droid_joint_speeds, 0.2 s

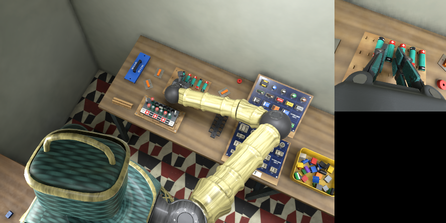R joints 77 29 67 106 21 74 108, 765 -34 839, 70 -8 -71, -11 -99 0, 22. Torso joints 786. Base. Camera 64 -168 2269, 33 11 -94, 34 -94 1

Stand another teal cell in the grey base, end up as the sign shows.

[-0.01, -0.02, 0.01, -0.01, 0.01, 0.04, 0.02, 1.00, 0.000, 0.000, 0.000, 0.00]
